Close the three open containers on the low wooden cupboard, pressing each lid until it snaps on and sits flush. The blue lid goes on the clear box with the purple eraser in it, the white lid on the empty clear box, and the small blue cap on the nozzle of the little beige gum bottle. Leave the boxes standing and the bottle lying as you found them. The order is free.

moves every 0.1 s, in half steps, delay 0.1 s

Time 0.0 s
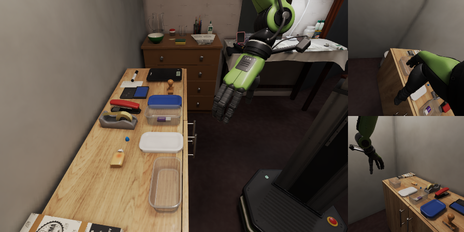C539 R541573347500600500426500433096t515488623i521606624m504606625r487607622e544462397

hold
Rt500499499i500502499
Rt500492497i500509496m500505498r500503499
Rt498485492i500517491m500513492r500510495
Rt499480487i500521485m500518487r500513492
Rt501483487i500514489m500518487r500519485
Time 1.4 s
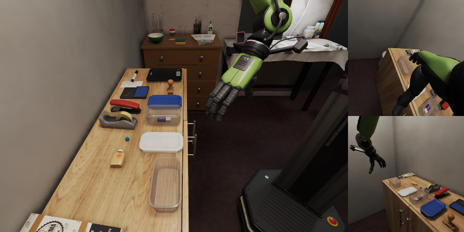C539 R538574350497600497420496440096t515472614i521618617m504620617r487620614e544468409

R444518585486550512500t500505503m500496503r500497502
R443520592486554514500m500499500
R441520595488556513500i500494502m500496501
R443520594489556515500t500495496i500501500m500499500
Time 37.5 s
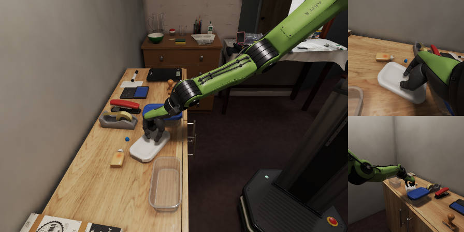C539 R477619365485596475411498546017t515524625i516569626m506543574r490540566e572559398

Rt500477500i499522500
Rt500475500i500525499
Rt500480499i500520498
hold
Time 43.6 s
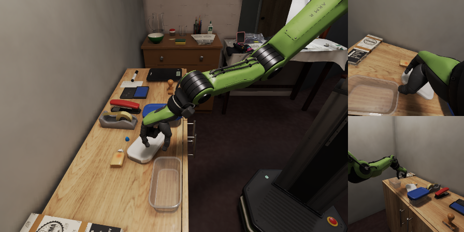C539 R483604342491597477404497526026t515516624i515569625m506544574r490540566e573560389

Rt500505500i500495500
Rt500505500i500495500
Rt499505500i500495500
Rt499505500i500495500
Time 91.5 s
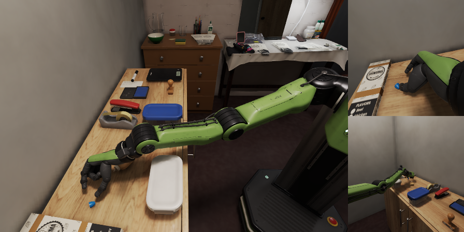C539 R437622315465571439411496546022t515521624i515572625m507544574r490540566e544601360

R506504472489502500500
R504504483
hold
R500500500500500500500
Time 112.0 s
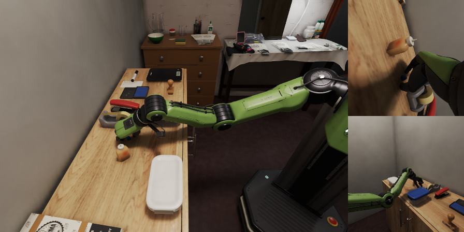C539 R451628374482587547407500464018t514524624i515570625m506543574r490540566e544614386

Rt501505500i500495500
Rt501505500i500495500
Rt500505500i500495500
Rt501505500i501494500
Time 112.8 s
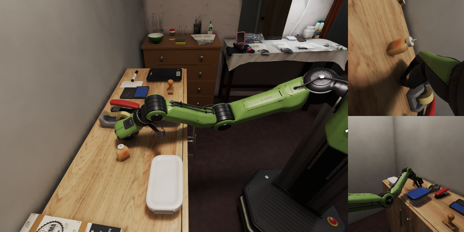C539 R451628374481586547407499464003t515534625i515561627m506543574r490540566e544614386

Rt500506498i501492497m500500498r500500498
R500500500m500500497r500500497
R500482500t501509498i501492498m500500497r500500497
R501460497500498500500t501507498i501493498m500500497r500500497
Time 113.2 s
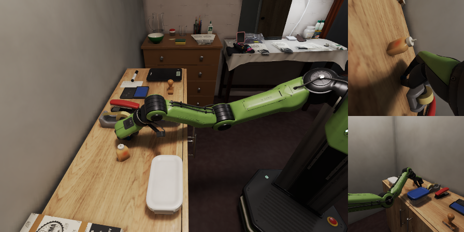C539 R451628374482587547407500464003t515534625i516559626m506544572r490540564e544613386

R500434485500492500500m500500497
R502422467500486500500m500500497r500501498
R504426446500480500500
R505438433500478500500
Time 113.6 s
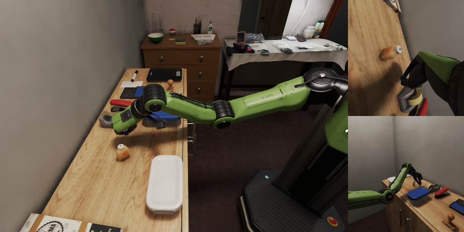C539 R451614370478587545410500457002t515534625i516559626m506544569r490541561e542606380

R504458429500478500500
R503478432500480500500
R503494443500484500500
R502500456500488500500
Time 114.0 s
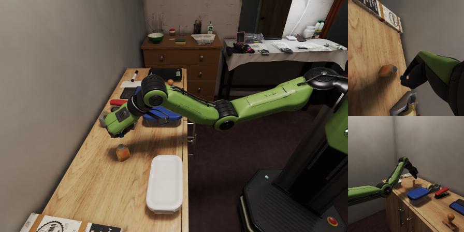C539 R452607357472587542416500445002t515534625i516559626m506544568r490541561e541602374

R501502476
hold
hold
hold
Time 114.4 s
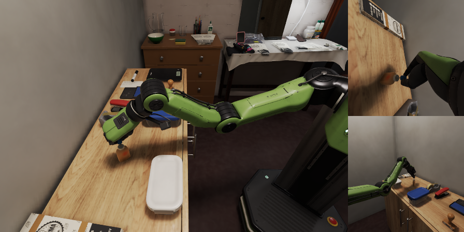C539 R452607351470587540419500441002t515534625i516559626m506544568r490541561e542601370

R500504496
R500510494
R500514496
R500514500
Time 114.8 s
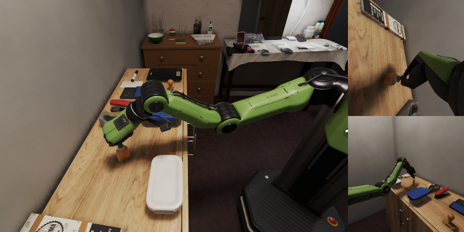C539 R452608350470587540419500441002t515534625i516559626m506544568r490541561e542602370

R500514500
R500512500
R500508500
R500502500500500500500
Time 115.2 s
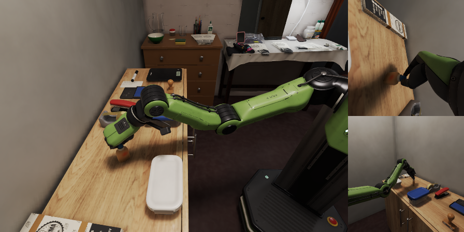C539 R452611350470586541419500441003t515534625i516559626m506544568r490541561e542604371

hold
R500502500
Rt501505499i500496499
Rt500502500i500499500
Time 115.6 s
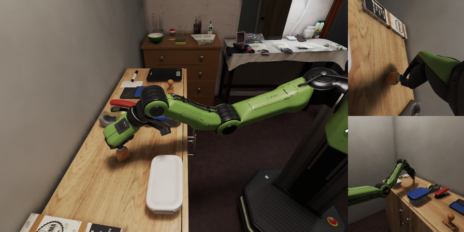C539 R452611350470586541419500441003t515534625i516559626m506544568r490541561e542604371

Rt500499500i500501500
Rt500498500i500502500
Rt500497500i500503500
Rt500496500i499504500
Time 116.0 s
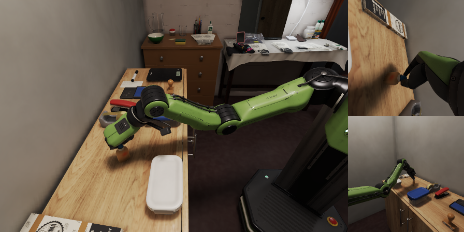C539 R452611350470586541419500441005t514532625i516561626m506544568r490541561e542604371

Rt500490499i499511499m500500502r500499502
Rt501492499r500499504
Rm500500502
Ri500502500m500500502r500500503
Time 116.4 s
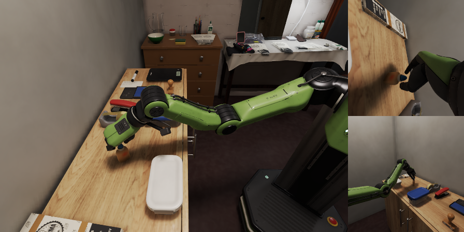C539 R452611350470586541419500441020t515523624i515571625m506544570r490540564e542604371

R500496500m500500502
R500484500m500500502
R500470500m500500502
R502462499498500501500m500500502
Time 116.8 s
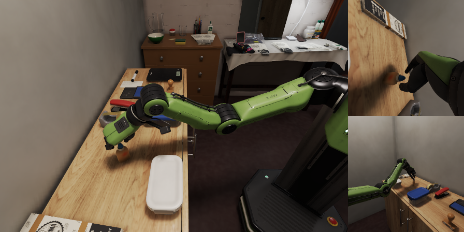C539 R452608350470587540419500441021t515522624i515572625m506544573r490540566e542602370

R502464499498498501500
R500478500
R500492500
hold
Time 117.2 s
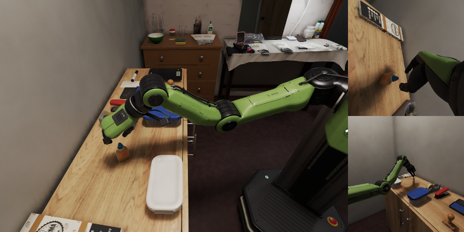C539 R452603350470587539420499440021t515522624i515572625m506543574r490540566e541599370

hold
Rt504502501i500504500m500500502
Rt527514498i500520500m499500514r500499507
Rt547535486i501546491m497529546r499508533
Rt546553469i508559477m496581544r495549553
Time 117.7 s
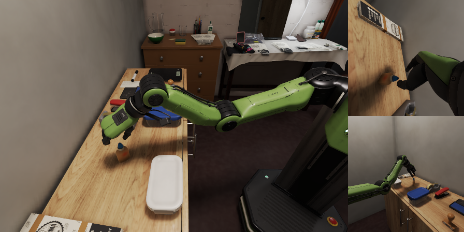C539 R452603350470587539420499440020t533529624i515585626m506543584r490539571e541599370

Rt521561457i510545475m499601513r494593531
Rt492551462i509524481m501575485r494591499
Rt489528478i505510490
Rt493508494i501500501m501507495
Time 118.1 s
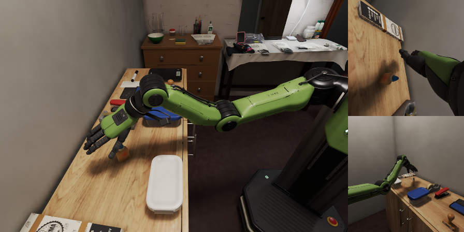C539 R452603350470587539420499440028t561601575i526641599m504647609r483637605e541599370

Rt499492506i494477519m499478513r500495504
Rt494478513i491445530m499431515r502457518
Rt482465512i492421521m501404481r505413500
Rt470458501i497435507m503426454r507414462
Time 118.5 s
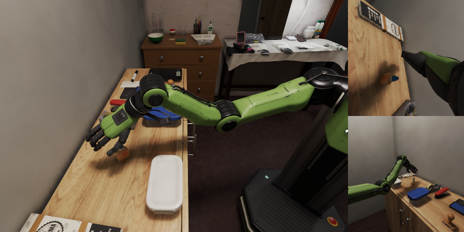C539 R452603350470587539420499440000t556587586i518604624m503598625r484611618e541599370

Rt471464495m502467455r505449447
Rt481477495i501488498
Rt492491497i500496499m500499493
Rt496496498i500496499r500500496
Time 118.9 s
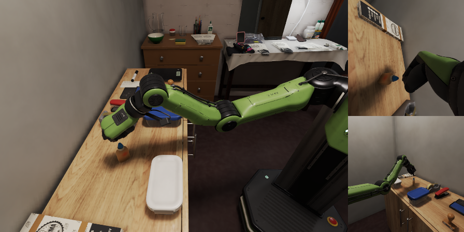C539 R452603350470587539420499440000t524546583i517553626m506543575r490540568e541599370

R500498500494506502500t497498498i501495499
R501498502486516503500t498498498
R500498504477524507500
R500498506468532511500
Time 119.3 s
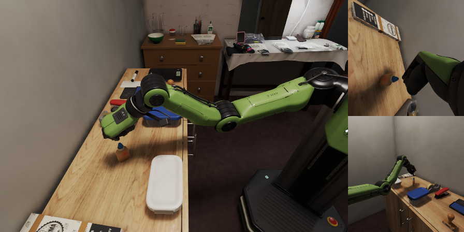C539 R452603350471589535416494446000t521544581i518547624m506544574r490540566e541600370

R503498507460538514500
R503498507458540513500
R503498507458538513500
R501498508458534513500
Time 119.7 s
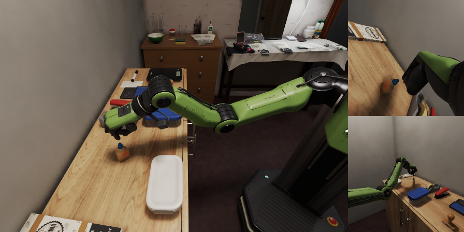C539 R452603351469594516407474476000t521544580i518546624m506544574r490540566e542606375

R503500507460530512500
R502500506465526510500
R502504506473520507500
R502514504483512505500
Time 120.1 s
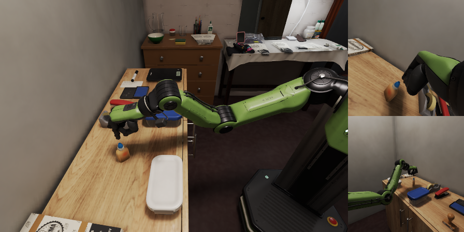C539 R452603352463593496407463507000t521544580i518546624m506544574r490540566e544613381

R502518499491506504500
hold
R500502500
hold
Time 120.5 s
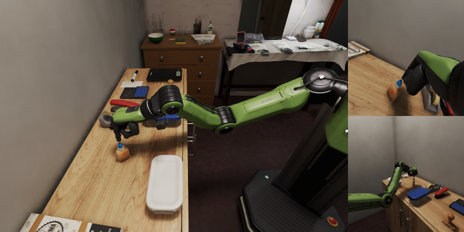C539 R453605352461592493408462511000t521544580i518546624m506544574r490540566e545615383

hold
R500506500
R499512498
R497514499
R500514500
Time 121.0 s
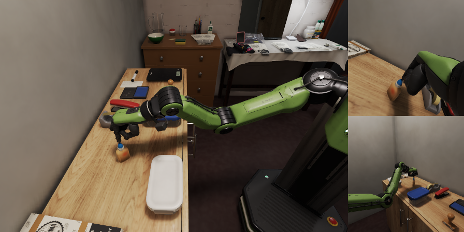C539 R452607352461592493408462511000t521544580i518546624m506544574r490540566e545616383

R501514502
R501514502499502498500
R501518502
R501522502i499502501
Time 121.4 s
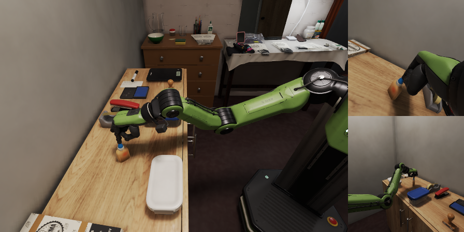C539 R452609352461592493408462512000t521544580i518547624m506544574r490540566e546617383

R499522503
hold
hold
R496528502
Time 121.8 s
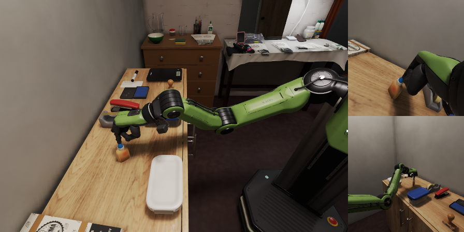C539 R453609352460591493409461512000t521544580i517550625m506544574r490540566e546618384

R496534502i500499500
R496542502i500498499
R494548500
hold
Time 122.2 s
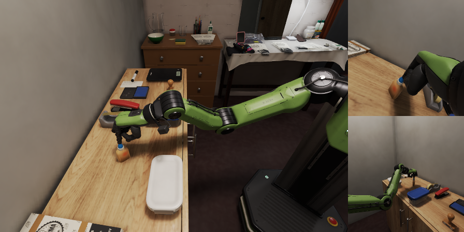C539 R453609352459591492409460512000t521544580i517549625m506544574r490540566e546618385

R494548502i500498499
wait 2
R493534503503500492500
R492518501
R494502500
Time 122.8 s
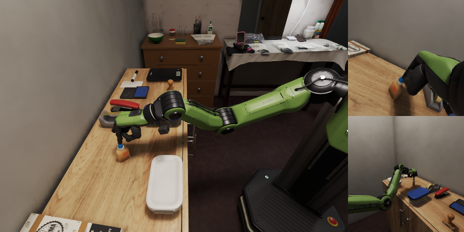C539 R453609352459591493409460512000t521544580i517548624m506544574r490540566e546618384

R496484500i500499500
R497470499i500499500
R502458499500498500500i500501500
R502458499i500502501
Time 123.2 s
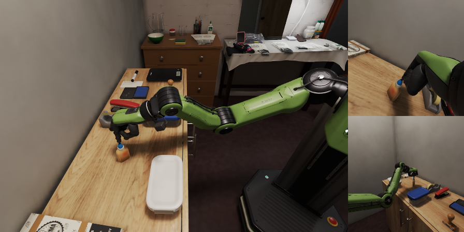C539 R452605352462592493408462511000t521544580i518546624m506544574r490540566e544614382

R500462500
R500478500
hold
hold
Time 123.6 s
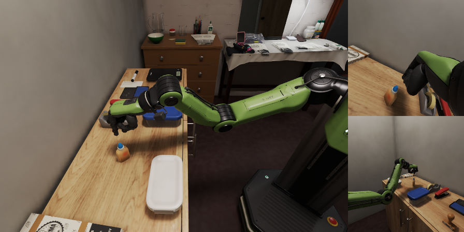C539 R452598352462592493408462511000t521544580i518548625m506544574r490540566e543611381

hold
Rt500501502i499503501
Rt499499518i498517504
Rt497481538i497537503
Rt495458540i498546500
Rt496448523i500541495
